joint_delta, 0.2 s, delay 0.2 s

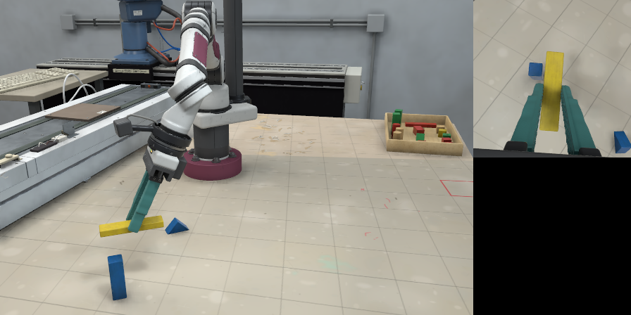R joints 30 55 62 -49 70 -113, 429 -370 875, -11 -43 -89, -98 22 1, 24. Camera 1166 -586 1258, -82 47 -34, 50 86 -2

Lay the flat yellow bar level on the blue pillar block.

R522603318495562421476
